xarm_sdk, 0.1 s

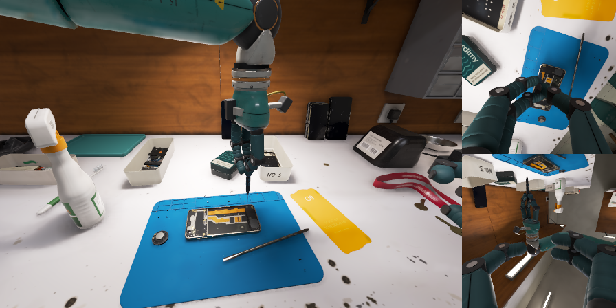R 338 -222 932, 50 87 0, -87 50 -1, 33, tips 0 -26 130, 12 25 131, -12 24 131. L 487 -35 862, 0 0 -100, -94 -33 0, 0, tips 0 9 145, 12 -7 147, -12 3 143. Base. Head -1 29. Camera 198 -1 1047, 88 -1 -48, -1 -100 0
right.set_servo_cartesian([337.8, -222.5, 932.0, -108.6, 89.7, -48.5])
right.set_gripper_position(225)
right.move_thumb(0.0, -26.0, 129.7)
right.move_index(11.5, 24.7, 131.1)
right.move_middle(-11.5, 24.5, 130.7)
left.set_servo_cartesian([487.0, -35.4, 862.4, 180.0, -0.3, -70.7])
left.set_gripper_position(0)
left.move_thumb(0.0, 8.6, 145.2)
left.move_index(11.5, -7.4, 146.9)
left.move_middle(-11.5, 2.6, 143.4)
base.move(0.0, 0.0, 0.0)
head.move(-0.6, 28.5)

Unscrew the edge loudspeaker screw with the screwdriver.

right.set_servo_cartesian([338.3, -222.3, 932.0, -107.1, 89.7, -47.0])
right.set_gripper_position(227)
right.move_thumb(0.0, -25.6, 130.0)
right.move_index(11.5, 24.8, 131.0)
right.move_middle(-11.5, 24.9, 130.5)
left.set_servo_cartesian([485.9, -33.4, 860.4, 179.5, 0.0, -55.2])
left.move_thumb(0.0, -3.5, 139.9)
left.move_index(11.5, 10.0, 138.6)
left.move_middle(-11.5, 5.7, 142.0)
base.move(-0.1, -0.1, 0.0)
head.move(-0.6, 28.3)
